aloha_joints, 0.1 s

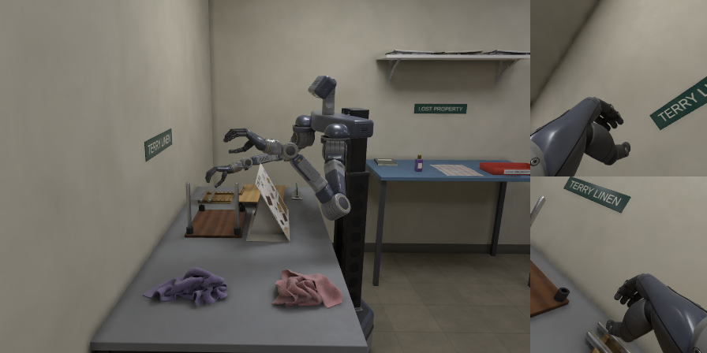R joints 86 62 -101 93 75 -7 -8, 577 -324 924, 58 21 -78, 78 11 61, 38, tips 15 20 125, 21 73 126, 4 73 125, -13 73 121, -27 76 109. L joints 66 53 -47 112 38 -33 14, 579 318 1246, 92 -8 -38, -37 4 -93, 34, tips 15 -22 124, 21 -71 126, 4 -71 125, -12 -72 122, -27 -74 109. Torso joints 565. Base. Camera 821 1857 1508, -24 -94 -24, -97 24 0
[1.149, 0.920, -0.812, 1.950, 0.663, -0.584, 0.243, 0.35, 0.015, -0.022, 0.124, 0.021, -0.071, 0.126, 0.004, -0.071, 0.125, -0.012, -0.072, 0.122, -0.027, -0.074, 0.109, 1.494, 1.078, -1.757, 1.631, 1.301, -0.125, -0.139, 0.40, 0.015, 0.020, 0.125, 0.021, 0.073, 0.126, 0.004, 0.073, 0.125, -0.013, 0.073, 0.121, -0.027, 0.076, 0.109, 0.565, 0.000, 0.000, 0.000]

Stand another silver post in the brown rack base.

[1.147, 0.920, -0.812, 1.949, 0.662, -0.584, 0.243, 0.35, 0.015, -0.022, 0.125, 0.021, -0.071, 0.126, 0.004, -0.072, 0.125, -0.012, -0.072, 0.122, -0.027, -0.074, 0.109, 1.544, 0.974, -1.599, 1.604, 1.078, -0.384, 0.076, 0.40, 0.015, 0.020, 0.125, 0.021, 0.074, 0.125, 0.004, 0.073, 0.125, -0.013, 0.073, 0.121, -0.027, 0.076, 0.109, 0.564, 0.000, 0.000, 0.000]
